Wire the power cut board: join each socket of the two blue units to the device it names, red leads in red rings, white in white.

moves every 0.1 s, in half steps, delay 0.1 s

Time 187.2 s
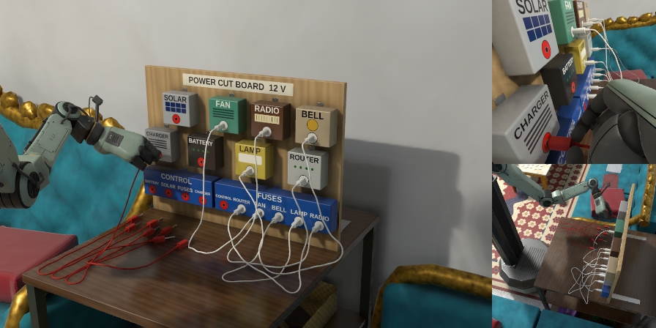C518 R430628651543570558583496444000t520543629i524569633m508554575r486552568e373609549

hold
hold
hold
hold
R504494518
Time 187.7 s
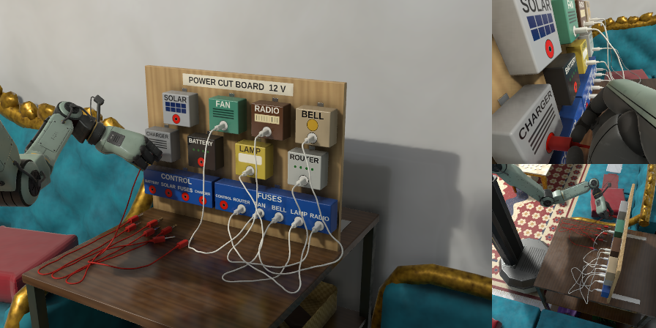C518 R431628652543570558583496444000t520543629i524569633m508554575r486552568e373608550

R506494522
R506494522
hold
hold
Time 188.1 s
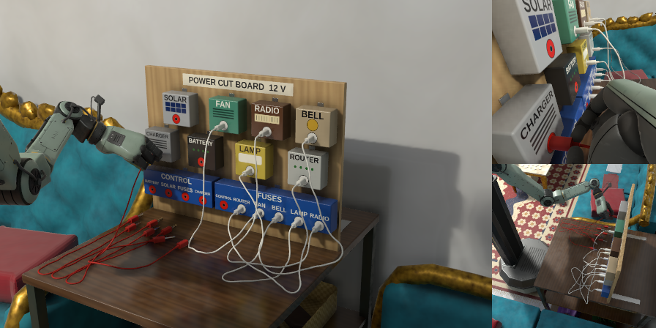C518 R431628652543570557582496444000t520543629i524569633m508554575r486552568e373608550

R502496510t503513493i503486492
R501500502500500500500t501500500i500499500
R501500502t500499500i500501500
R500496500
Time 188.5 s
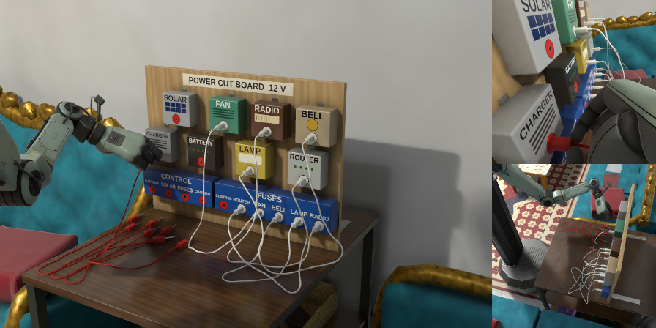C518 R431628652543570558582496443000t520543630i524569633m508554575r486552568e373608550

R493480490t500498500i500502500
R485464472
R475462446498502501500t500495499i499505499m500499504r500499503
R472470425499504503500t501495500i499505499m500498508r500499506
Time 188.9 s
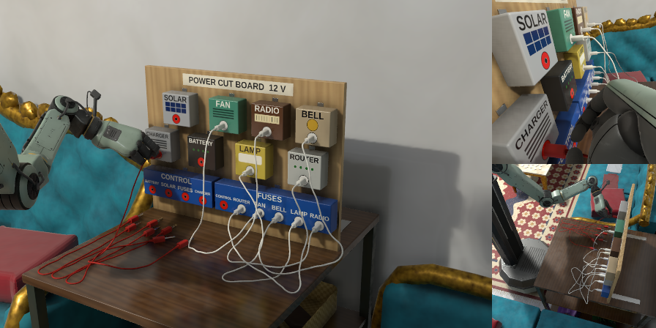C518 R428622646543570557582496443003t520540629i524572632m508554576r487552568e372611546

R484488415497512508500t502497500i500504499m500498509r500499506
R501504411494522511500i500501499m500499508r500499506
R510522412493526514500m500500506r500498505
R510538418492528517500r500498505
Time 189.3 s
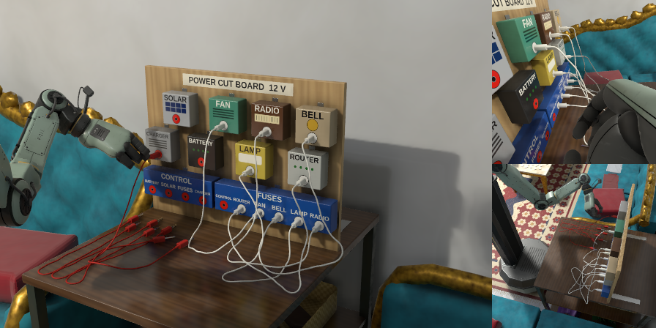C518 R427622626544575550574501433007t522537629i524575631m508552587r487550576e371616537

R507558435492528517500m500501502
R502578453492528515500
R500588467492526515500m500500501r500500501
R499590474492524515500
